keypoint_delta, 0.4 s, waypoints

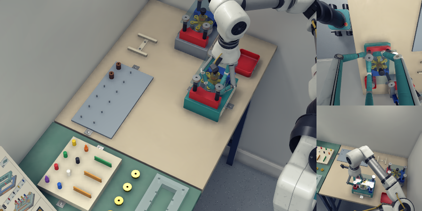R 243 1294 1063, 0 100 0, -48 0 88, 25, tips 0 -18 199, 17 10 199, -16 9 199. Base. Camera 1439, 3 80 60, 100 -4 0

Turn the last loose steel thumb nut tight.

R500500499466500517535500485t500510497i488494496m512493496 B500500500
